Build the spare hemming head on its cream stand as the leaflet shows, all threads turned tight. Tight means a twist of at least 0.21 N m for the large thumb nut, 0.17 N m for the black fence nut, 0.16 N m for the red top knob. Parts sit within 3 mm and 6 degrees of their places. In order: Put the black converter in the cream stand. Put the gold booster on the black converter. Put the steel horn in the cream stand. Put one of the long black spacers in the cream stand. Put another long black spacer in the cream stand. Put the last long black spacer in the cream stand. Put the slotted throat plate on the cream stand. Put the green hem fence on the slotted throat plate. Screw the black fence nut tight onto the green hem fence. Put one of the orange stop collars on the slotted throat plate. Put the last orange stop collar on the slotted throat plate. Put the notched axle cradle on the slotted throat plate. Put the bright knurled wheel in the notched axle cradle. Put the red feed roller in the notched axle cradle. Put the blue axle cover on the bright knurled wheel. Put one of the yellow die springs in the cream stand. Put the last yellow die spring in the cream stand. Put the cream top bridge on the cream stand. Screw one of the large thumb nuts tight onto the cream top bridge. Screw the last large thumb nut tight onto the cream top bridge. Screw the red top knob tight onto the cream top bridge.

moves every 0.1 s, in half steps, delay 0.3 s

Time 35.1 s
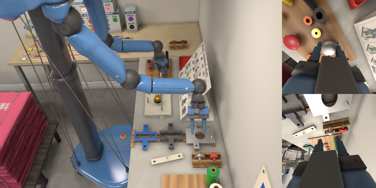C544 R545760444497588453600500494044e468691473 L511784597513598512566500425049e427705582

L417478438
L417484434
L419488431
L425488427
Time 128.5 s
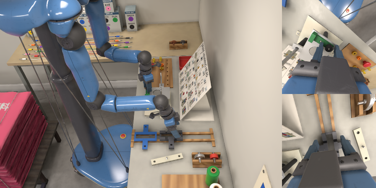C544 R522778464534594498494500400074e422720474 L485766536500600500463500593038e422720584

L500466510498476504500
L499480520496460504500
L497490534496446506500
L500496542496436508500
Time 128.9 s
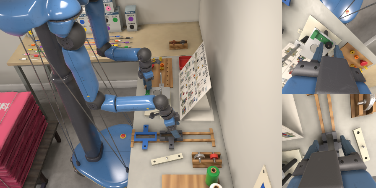C544 R522778464534594498494500400074e422720474 L485761537499600500457500590038e423720583

L502498544494432506500
L500500544492432504500
L502500544492432504500
L502500544492432504500
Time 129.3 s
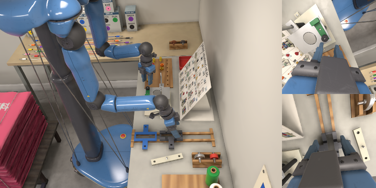C544 R522778464534594498494500400074e422720474 L485759544496600495424500564038e421720584

L504500544492432502500
L504502544492432500500
L504506544492430498500
L504508544492430498500
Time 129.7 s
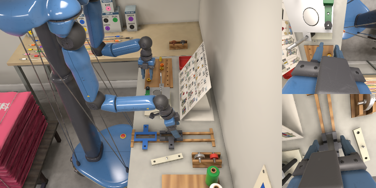C544 R522778464534594498494500400074e422720474 L485759554497599486402500517038e414720586

L504512546492432496500
L506514546492432494500
L506518546494432494500
L506522548494432494500
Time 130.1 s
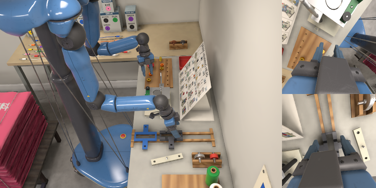C544 R522778464534594498494500400074e422720474 L487760564507598480406500465038e406718585

L506526548494432494500
L506528548496432492500
L506530550498432490500
L504530552498430490500
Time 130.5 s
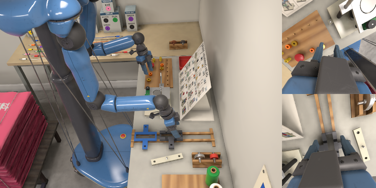C544 R522778464534594498494500400074e422720474 L488765574521596482436500423038e397716581

L504528552500430492500
L504528552502432492500
L502530552502432490500
L502528550502434490500
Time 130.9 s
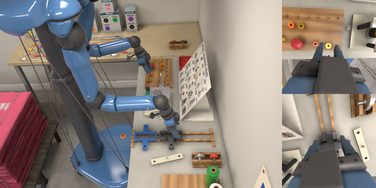C544 R522778464534594498494500400074e422720474 L489771585534594494484500401038e391714577

L502522540502448492500
L501514528502464496500
L501506514502480498500
L500502504
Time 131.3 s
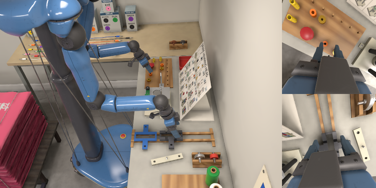C544 R522778464534594498494500400074e422720474 L490777596539591513533500406038e389713577

hold
hold
L500514500
L500530500
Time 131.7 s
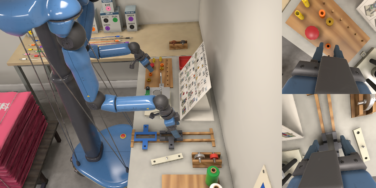C544 R522778464534594498494500400074e422720474 L490779599538591519545500411038e390713577

L500536500
L500538500
L500532500
L500524500
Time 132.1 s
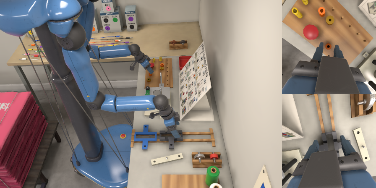C544 R522778464534594498494500400074e422720474 L490783599538591519545500410038e390714577

L500512500
hold
hold
L498500500500500500474
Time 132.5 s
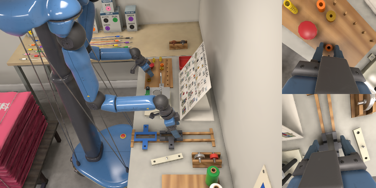C544 R522778464534594498494500400074e422720474 L490790599538591519545500410038e392714578

hold
hold
hold
hold
hold
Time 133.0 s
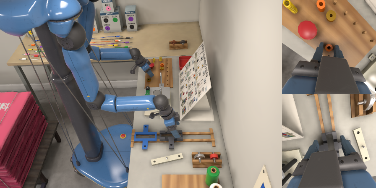C544 R522778464534594498494500400074e422720474 L490790599538591519545500410032e392714578

L500496500
L502484494
L503468486500504500500
L505456474500508500500
L506450462500510500500
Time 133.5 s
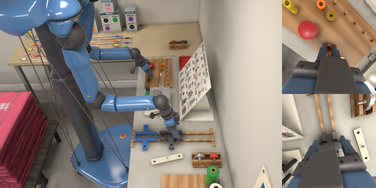C544 R522778464534594498494500400074e422720474 L490790599538591519545500410022e392714578

L510438448500514500500
L513426435500518500500
L513422431500520500500
L513422431498520500500
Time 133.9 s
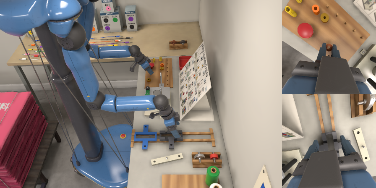C544 R522778464534594498494500400074e422720474 L491781593539591517540500408021e390713581

L513422431498518500500
L513422429500518500500
L515424425500520500500
L515430421498522502500
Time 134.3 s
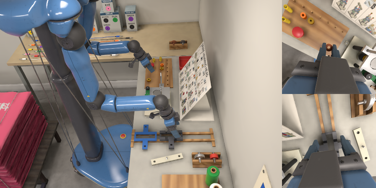C544 R522778464534594498494500400074e422720474 L494764579541590512527500404021e391714590

L516440415498522502500
L518448409500524500500
L518460403500526500500
L518474397500526500500
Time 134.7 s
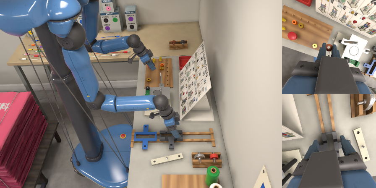C544 R522778464534594498494500400074e422720474 L496748563542591505512500401021e402717593

L517486395498526500500
L517494395498528500500
L516500397498528500500
L514502403500524500500
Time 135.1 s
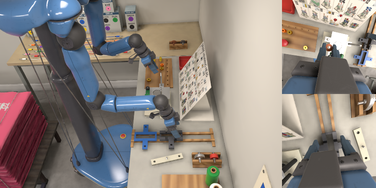C544 R522778464534594498494500400074e422720474 L500739542542591498494501400021e418720587

L513504427500518500500
L508506454498512500500
L503504478498506500500
L500502496
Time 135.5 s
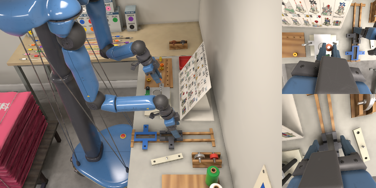C544 R522778464534594498494500400074e422720474 L503739519541591490474501403021e430720577

L500500502
hold
L500500500
L500508500
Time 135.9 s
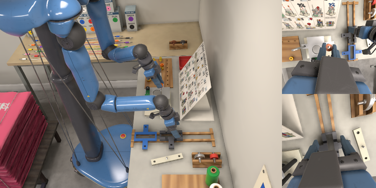C544 R522778464534594498494500400074e422720474 L504740513540591487469500405021e432720574

L498516500
L498520502
L498522502
L500524500
